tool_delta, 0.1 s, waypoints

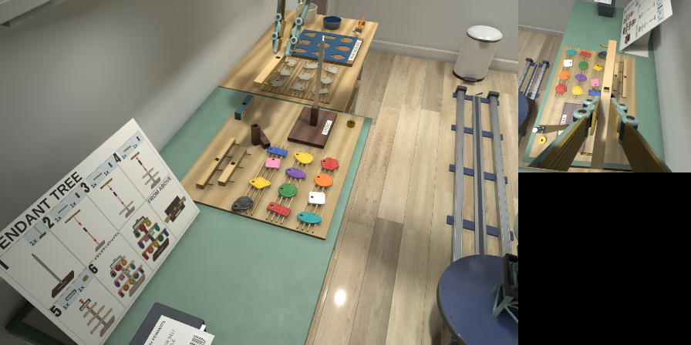R 68 502 1061, -22 88 -43, -92 -5 38, 21. Base. Camera 1656, 0 68 73, 100 0 0

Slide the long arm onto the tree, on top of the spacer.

R482449411506499500490 B500500500
